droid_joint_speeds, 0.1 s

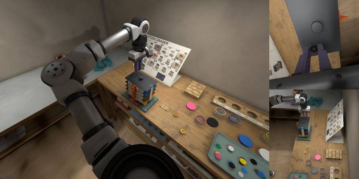R joints -57 105 79 93 75 100 84, 755 79 227, 1 1 -100, -84 55 0, 17. Torso joints 603. Base. Head 10 47. Camera 249 14 594, 67 11 -73, 17 -99 0

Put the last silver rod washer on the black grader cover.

[-0.01, -0.04, 0.03, -0.01, 0.04, -0.03, 0.04, 0.89, 0.000, 0.000, 0.000, 0.00, 0.00, 0.00]
